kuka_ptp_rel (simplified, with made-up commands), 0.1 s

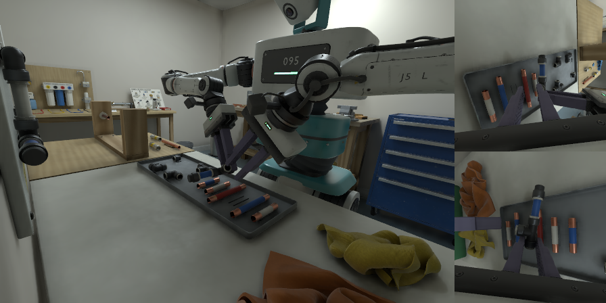R joints 73 54 -89 140 -114 56 -78, 323 -46 79, 16 54 -83, -19 -81 -56, 25. L joints 85 50 -94 121 101 -48 64, 370 23 111, -3 -64 -77, 0 -77 64, 29. Torso joints 335. Base. Camera 715 339 282, -68 -68 -27, -72 69 5

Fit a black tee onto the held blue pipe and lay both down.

R: PTP_REL {A1 1.11, A2 -3.00, A3 0.76, A4 -2.42, A5 -0.11, A6 5.69, A7 7.93}
R: GRIP(0.1)
L: PTP_REL {A1 1.04, A2 -0.29, A3 -0.76, A4 1.25, A5 -1.97, A6 -1.18, A7 2.57}
